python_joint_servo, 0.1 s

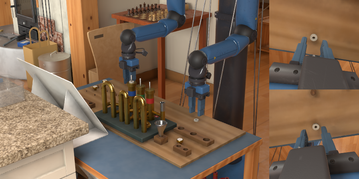R joints 0 -9 100 0 -91 0, 377 -217 64, 0 0 -100, -1 -100 0, 35. L joints 1 -7 96 0 -89 -1, 390 223 55, 0 0 -100, 1 -100 0, 35. Torso joints 750. Base. Camera 1668 1336 829, -60 -71 -37, -75 66 -3
right.servo_j([0.004, -0.160, 1.742, 0.003, -1.581, 0.004])
right.gripper.move(0.035)
left.servo_j([0.024, -0.122, 1.679, 0.001, -1.554, -0.015])
left.gripper.move(0.035)
torso.move(0.750)
base.move(0.000, 0.000, 0.000)

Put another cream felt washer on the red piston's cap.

right.servo_j([0.017, -0.169, 1.724, -0.003, -1.554, -0.009])
